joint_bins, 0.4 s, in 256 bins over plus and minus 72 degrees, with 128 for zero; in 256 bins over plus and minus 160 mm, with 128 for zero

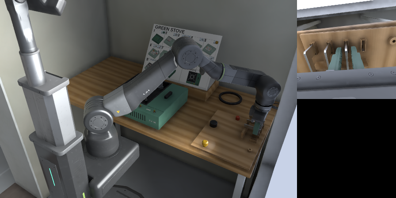R joints 49 62 44 0 74 42, 464 -564 46, 0 0 -100, -100 3 0, 20. Torso joints 374. Base. Camera -581 -654 829, 71 45 -55, 53 -85 -1

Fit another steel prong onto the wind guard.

128 127 128 128 129 128 0 128 128 128 128
